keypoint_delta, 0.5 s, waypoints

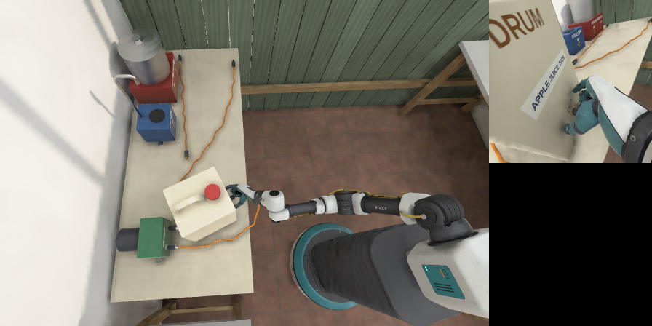R -51 1105 242, -74 59 -33, -41 0 91, 49, tips 1 7 123, 11 98 124, 6 44 69, -10 40 61, -21 40 55. Base. Camera 2021, 2 93 36, 100 -2 0

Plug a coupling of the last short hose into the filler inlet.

R504501500498494492494494500t514496502i504493502m500500500r500500499l500500500 B500500502
